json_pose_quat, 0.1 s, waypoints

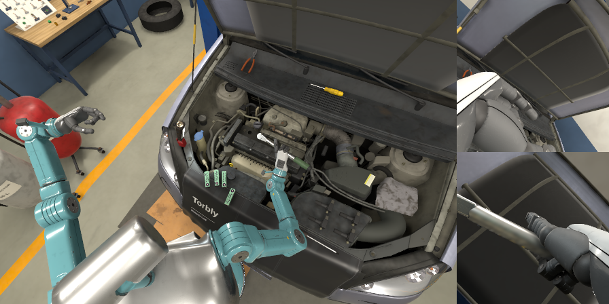R 387 -666 1061, 63 -76 -12, 18 -1 98, 0, tips 65 96 79, 23 41 59, 5 42 52. L 532 38 1459, -73 -68 -1, -68 73 0, 25, tips 15 -19 124, 15 -74 125, 6 -43 74. Base. Camera -33 -241 2006, 46 -13 -88, -38 -92 -7
{"right": {"position": [0.387, -0.666, 1.061], "rotation": [0.636, 0.687, 0.299, 0.184], "gripper": 0.000, "thumb": [0.065, 0.096, 0.079], "index": [0.023, 0.041, 0.059], "middle": [0.005, 0.042, 0.052]}, "left": {"position": [0.532, 0.038, 1.459], "rotation": [0.656, 0.258, -0.660, 0.258], "gripper": 0.025, "thumb": [0.015, -0.019, 0.124], "index": [0.015, -0.074, 0.125], "middle": [0.006, -0.043, 0.074]}, "base": [0.000, 0.000, 0.000]}

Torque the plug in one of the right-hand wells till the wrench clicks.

{"right": {"position": [0.393, -0.663, 1.060], "rotation": [0.631, 0.691, 0.302, 0.181], "thumb": [0.064, 0.095, 0.080], "index": [0.022, 0.044, 0.056], "middle": [0.005, 0.047, 0.052]}, "left": {"position": [0.532, 0.039, 1.460], "rotation": [0.655, 0.260, -0.659, 0.262], "middle": [0.006, -0.044, 0.072]}}
